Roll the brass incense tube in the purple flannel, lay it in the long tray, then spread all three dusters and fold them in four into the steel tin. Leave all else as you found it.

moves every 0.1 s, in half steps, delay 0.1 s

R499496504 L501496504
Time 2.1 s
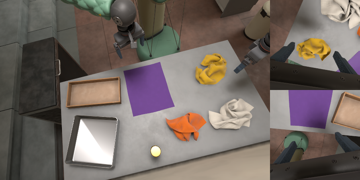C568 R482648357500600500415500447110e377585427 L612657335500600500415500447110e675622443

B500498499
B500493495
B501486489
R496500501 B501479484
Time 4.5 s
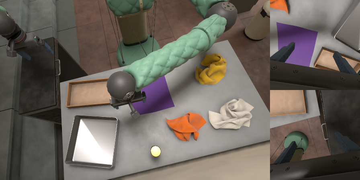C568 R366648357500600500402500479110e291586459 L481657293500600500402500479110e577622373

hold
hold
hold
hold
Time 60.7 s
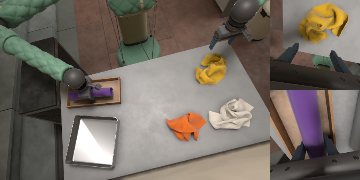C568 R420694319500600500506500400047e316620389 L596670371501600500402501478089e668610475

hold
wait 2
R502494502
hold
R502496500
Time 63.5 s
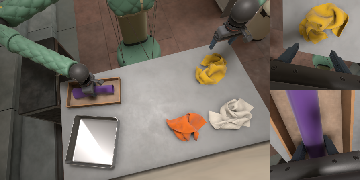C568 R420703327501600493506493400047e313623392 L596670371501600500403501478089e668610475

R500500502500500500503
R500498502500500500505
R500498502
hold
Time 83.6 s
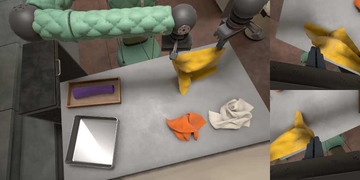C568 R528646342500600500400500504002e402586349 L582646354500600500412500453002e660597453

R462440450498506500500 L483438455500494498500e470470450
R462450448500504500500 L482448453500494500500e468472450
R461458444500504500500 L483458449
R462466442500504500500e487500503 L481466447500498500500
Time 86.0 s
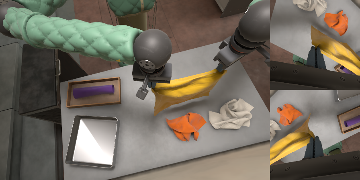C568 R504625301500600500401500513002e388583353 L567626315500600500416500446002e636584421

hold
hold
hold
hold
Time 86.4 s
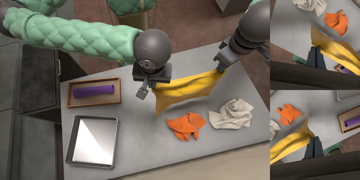C568 R504625301500600500401500513002e389583353 L567626315500600500416500446002e636584421

hold
hold
hold
hold
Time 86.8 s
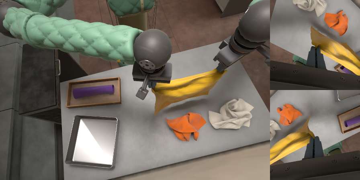C568 R504625301500600500401500513002e389583353 L567626315500600500416500446002e636584421

hold
hold
R502508484 L502506484
R504520466 L505520468
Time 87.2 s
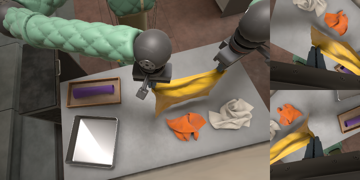C568 R504625301500600500401500513002e389583353 L567626315500600500416500446002e636584421

R504538464e530526484 L506538464e477520464
R501550476 L505548477
R495552505 L501552506
R486550534498500500500 L494550536
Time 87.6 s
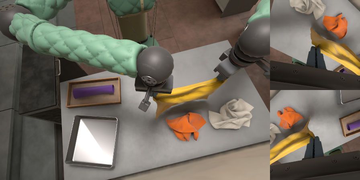C568 R505633294500600501401500513002e391586351 L568633308500600500416500446002e634587417

R483542556 L489540557
R482536563e475520501 L485534564
R481532565e479516501 L485532566
R482534562e479518501 L486536562e517516514
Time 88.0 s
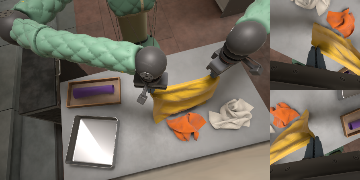C568 R503643304500600500401500512002e385590351 L567643318500600499416500446002e640592422

R484540560 L486538560
R485542558 L487540559
R485542558 L485544556
R485542556 L485544556
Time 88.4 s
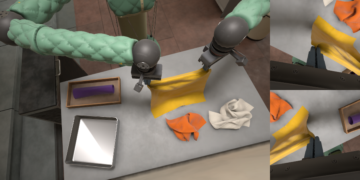C568 R499652316500600500401500513002e378593352 L564652331500600499416500446002e646594428

R484544554e488522499 L487544557
R486548554e490522498 L488544555e508520508
R486548554e490524498 L488548553e508518508
R487548550 L486548552
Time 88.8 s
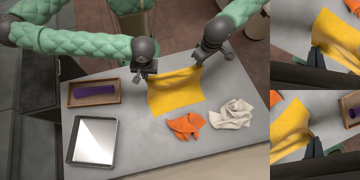C568 R497662328500600500401500513002e373596353 L562662342500600499416500446002e650599433

R487550550 L486550552
R487550550 L489548551
R487552550 L489552549
R485552550 L487554550
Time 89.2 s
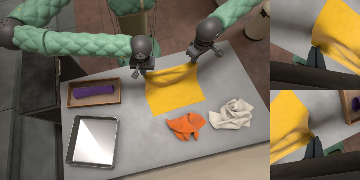C568 R495672338500600500401500513002e370601353 L559672353500600500416500446002e653603437

R487552546e499526496 L489550547e504524501
R487554546e501526496 L489552547e504522501
R487556546e501528494 L489554547e502524500
R488554544 L488554544
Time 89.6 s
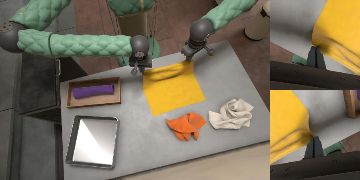C568 R492684348500600500401500513002e369606353 L557684363500600500416500446002e655608439

R488554544 L488554544
R488554542 L490554543
R489550539 L491548539
R490544535 L492542535
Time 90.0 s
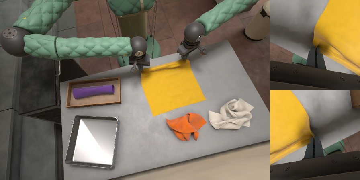C568 R490696357500600500401500513002e368612352 L555696372500600500416500446002e657613441

R492532527 L492532527
R494522519e505512497 L494522519e496510491
R495508511 L495508511
hold
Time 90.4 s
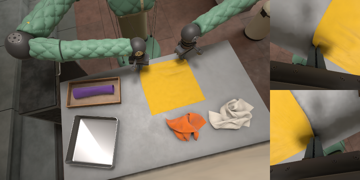C568 R489704363500600500401500513002e368616352 L554704377500600500416500446002e657617441

L500498502
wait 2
R496500501
R496500501500500500530 L498496502500500498530
hold
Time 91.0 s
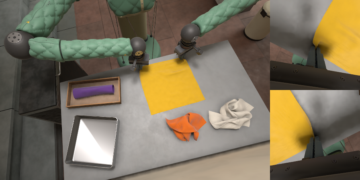C568 R489704363500600500401500513002e368616352 L554705378500600500416500446002e657617441

L498496502500500500500
R498500502
L500498502
hold
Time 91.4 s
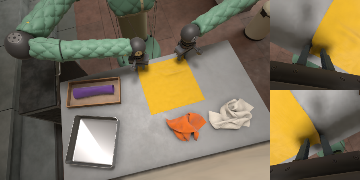C568 R489705363500600500401500513032e368616352 L554705378500600500416500446032e657617441

R498492500500496500480 L498494502500498500477
R498486500500488500500 L498486500500492500500
R498478498500478500500 L498478498500486500493
R498472498500470500521 L498474498500482500500
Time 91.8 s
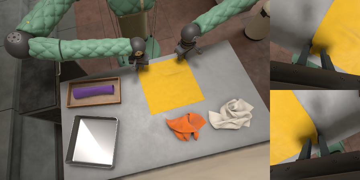C568 R489704363500600500400500509012e368615352 L554704378500600500417500444032e657617442

R498472498500466500500 L498474500500478500523
R498476500500464500500 L500476500500476498500
R498482500500464500500e506492499 L500480500500478498500
R498484500500464500500 L498484500500478500500
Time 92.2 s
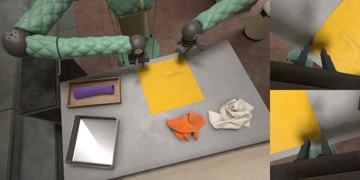C568 R489699362500600500401500485033e367613353 L554699377500600500426500432034e658615442

R500486500500466500500 L498486500500478500500
R500486502500466500500 L498486500500476500500
R498486502500464500500 L498484500498476500500e497492495
R498486502500464500500 L498484502498478500500
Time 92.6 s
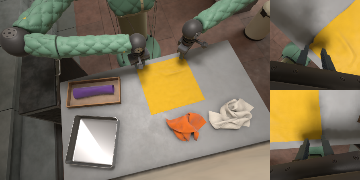C568 R489696362500600500408500461033e367611353 L554696377500600501439501421034e658614442

R498488500500464500500 L498484502500478500500
R498488500500464500500e504496499 L498486502500478500500
R498488500500464500500e504494499 L498488500500476500500
R500488502500464500500e502498498 L498488500500478500500
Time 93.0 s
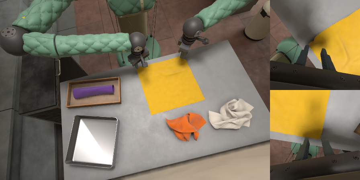C568 R489694362500600500422500438033e367610353 L554694376500600500453500412034e658613443

R500490502500464498500e504504499 L498488500500478500497
R498490502500466498500e500502500 L498490502500478500500
R498490500498466500500 L498488502500476500500
R498490502498464500500 L498490502500476500500
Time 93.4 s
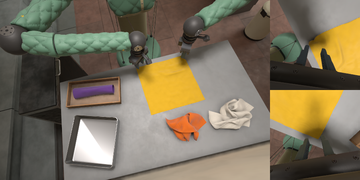C568 R489692362500600501440501420033e367609353 L554692376500600500468500405032e658612443

R500492502500464500497 L498490500500478500500
R498492500500464500500 L498490500500478498500
R498492500500466500500 L498490502500478498500
R498492502500464500500 L496492501500478500500
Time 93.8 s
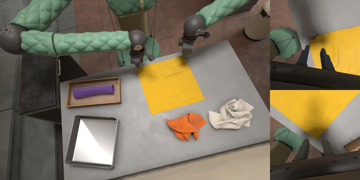C568 R489691361500600500463500407033e367608353 L554690376500600500484500401031e658611443

R500494502500464500500e507502497 L496492501498478500500
R500494502500466500500 L498494502498478500500
R500494502500466500500 L498494502500476500500e497498493
R500496502500464500500 L498494502500476500500
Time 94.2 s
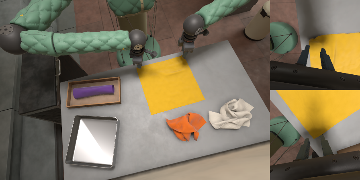C568 R489690361500600500489500401030e367608353 L554690376501600500500500400031e658611443

R498496502500466500500 L496494499500478500500
R498498502500470500500 L496496501500482500500
R498496502500476500500 L496496501500486500500
R500498502500482500500 L498496502500488500500
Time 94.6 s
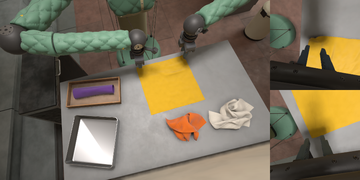C568 R489689361500600500513500401030e367608353 L554689376500600500516500401031e658611443

R500498502500490500500
hold
R498496502
hold
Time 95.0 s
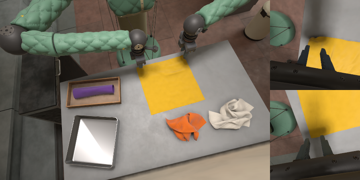C568 R490689361499600500522500402030e367609353 L554689376500600500522500402031e658611443

hold
R497508503500498498500e504504499 L499508504500498500497
R497520503500498498497e507510497 L499520506
R497532503e505524495 L500534508
R497538503e510528494 L502540509
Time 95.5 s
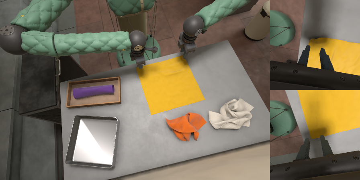C568 R489692362500600501523501403030e367609353 L554692376500600500522500403028e658612443

R497544503498498500500e510530494 L504546511500498500500e499520494
R497540503 L504542511
R497530505500498500500 L502530509
R497520503 L501520506498500498497
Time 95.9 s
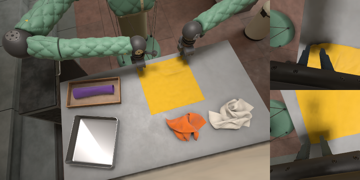C568 R489701362500600500523500403027e368614352 L555702378500600501523501403028e658616443

R498516502 L499514504
R498516502 L498514502
R498512502 L498512502
R498508502 L498508502
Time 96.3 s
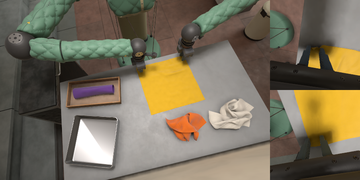C568 R489705362500600500524500403027e368617352 L555705379501600500523500403025e658618443

hold
R498500502500500500490 L498500502500498500492
R498500498500500500490 L498500498
R499500496500500500490 L501502496502500500494
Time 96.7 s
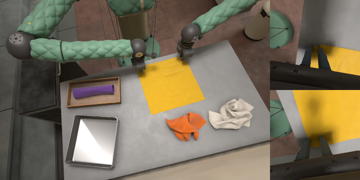C568 R489706362500600500524500403019e368617352 L555706378501600500524499403018e658618443

R501500494500500500494 L501500494
R501500494500500500491 L499500494500500500494
R499500494500500500491 L499502496500500500494
R499500496500500500495 L498502498
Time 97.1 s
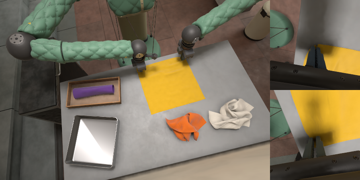C568 R490706361500600500524500403008e369617351 L555706377501600500524500403002e658619442

L498500498500500500495
R498500500
hold
R498500500
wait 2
R498490500 L498492502
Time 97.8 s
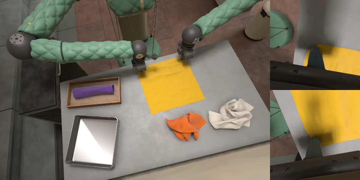C568 R490706360500600501524501403000e369617351 L555706377501600501524500403000e658619442

R498480500498500500525 L498482502498500500525
R498478498 L498478500
R498480498500500500540 L498480498500500500540
R499488496500502500540 L499488496500500500538
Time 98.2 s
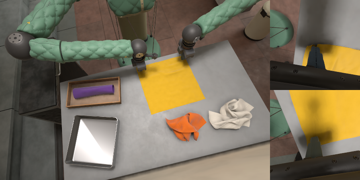C568 R490704360500600500524500403004e369616352 L556704376501600500524500403010e658618442

R499494496500502500523 L499494496e496492491
Le496494491
hold
hold
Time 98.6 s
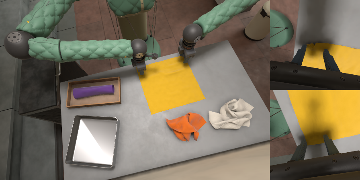C568 R490702359499600500523500403048e369615352 L556702375501600500524500403048e658616442

hold
R505508503 L492506500
R509516504 L484516498
R507518504 L486518499
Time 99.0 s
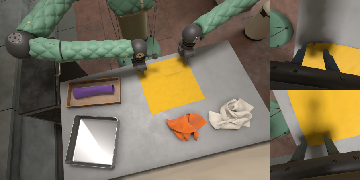C568 R491704359499600500523500403048e369616351 L555704375501600500524500403048e658616442

R500512502 L494512501
R498506502 L498506502
R498500502500500498495 L500500502500500500492
R498500498e504500499 L500500498
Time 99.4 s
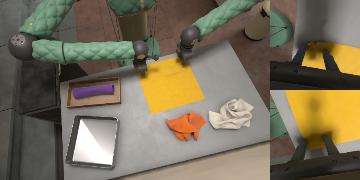C568 R491706359500600500523500403048e371618351 L554706375500600500524500403048e657618439

R499500494500500500490e507500497 L499500496500500500490
R499500494 L499500494
R499500494500500500490 L499500494500500500492
R499500496500500500492 L501500494
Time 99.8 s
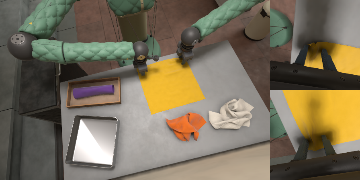C568 R492706358500600500523500403038e371617351 L554706374500600500524500403031e656618439

R499500496498500500490 L501500496500500500497
R499500496 L501500496
R499500496 L499500496498500500493
R499500496500500500492 L499500496
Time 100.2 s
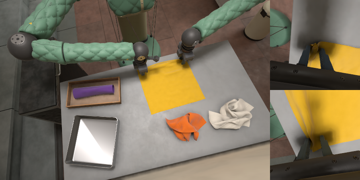C568 R492706357500600500523500403028e371617351 L554706373500600500524500403021e656618439

R501500496500500500490 L499500496500500498496
R501500496500498500496 L501500496
R499500496500498500491 L501500496500500500494
R499500496 L501500496
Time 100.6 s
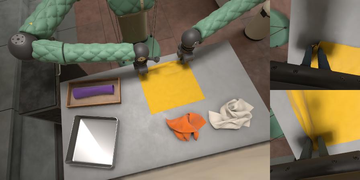C568 R492706356500600500524500403010e371617351 L555706372501600501524500403012e656618438

R499500496500500500495 L499500496500500500494
R499500496500500500495 L499500496500500500494
R499500496 L501500496498500500495
L500500498498500500495
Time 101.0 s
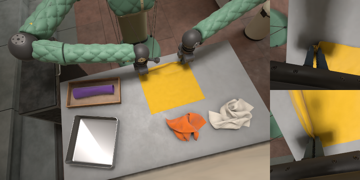C568 R492706355500600501524501403004e371617351 L555706371500600500524500403008e656618438

hold
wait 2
R498484498 L498484498
R499464494 L501464494
R504444484 L503446488502500500500e497476497
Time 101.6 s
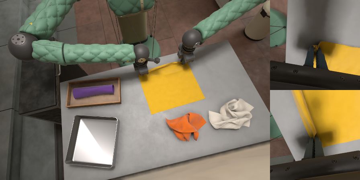C568 R493705354500600501524501403003e371617351 L555705370500600500524500403008e656618438

R507436477502500500500e508470500 L504436480504500501500
R508438465506500501500 L508436467506500499500
R512444456508500502500 L510442455508498500500
R514452446512500503500 L512452447512498503500
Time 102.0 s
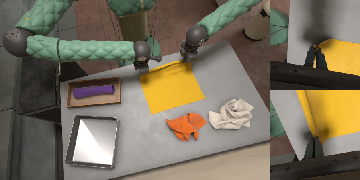C568 R494693349499600502524502403003e372610351 L556693365500600502524502403008e655612438

R515458442513498505500 L515458442513500505500
R516468438515498505500e540500486 L518468440515500505500
R518480438520500504500e547510484 L518478440518500504500
R518486437521500505500e555516482 L516486438521498505500
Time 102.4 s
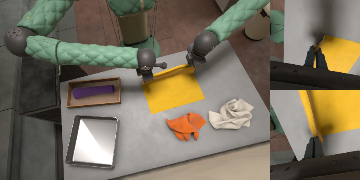C568 R498685337496599512525513404003e377609350 L560685353496599512524513404008e652610433

R516492438521498507500e560524481 L517492436523498505500
R516502438523498507500e566528480 L516500438523500505500
R515514442521500505500e568532481 L515512442521500505500
R515528444521500505500 L514528446519498506500
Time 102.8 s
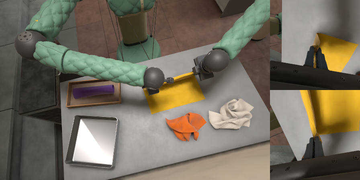C568 R502684323491596528524530408003e387611346 L564684340492595529524530408008e645610423

R513540450519500506500 L513538452519498506500
R513548454517500506500 L514548456518500504500
R512548458514500503500 L512550458516500504500
R508548465512498503500 L508548467512500503500e456536451
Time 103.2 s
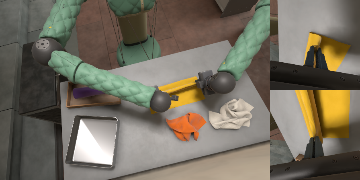C568 R505692312488590542523544413003e399619343 L567692329488590542523544413007e638617413

R503544476508498502500e553538493 L505542479506500501500
R501534488 L503532486502500498500
R501524494 L501524494
R500512498 L498512500
